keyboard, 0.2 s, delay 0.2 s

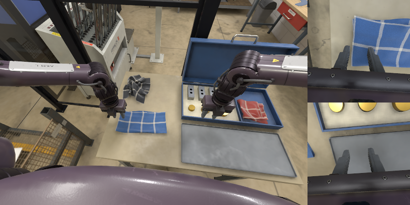R 252 517 279, 0 100 0, 99 0 -12, 38. L -184 594 321, 4 100 0, 100 -4 -7, 36. Base. Head 7 56. Camera 649, 0 83 56, 100 0 0

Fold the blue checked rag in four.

L> a1 f7 w1 x1
